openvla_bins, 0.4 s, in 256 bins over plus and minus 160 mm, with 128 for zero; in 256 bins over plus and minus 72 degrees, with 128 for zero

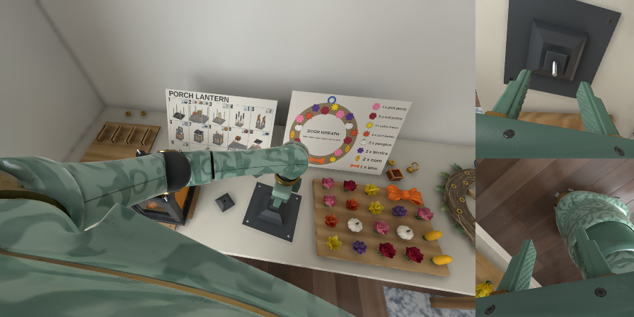R 325 428 427, 1 57 82, -51 71 -48, 48. L 136 121 677, 1 58 82, 34 -77 54, 56. Base. Head 24 55. Camera 754, 0 -57 -82

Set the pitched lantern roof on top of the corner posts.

128 128 128 128 128 128 112 128 146 155 128 128 128 129 128 128 128 128 128
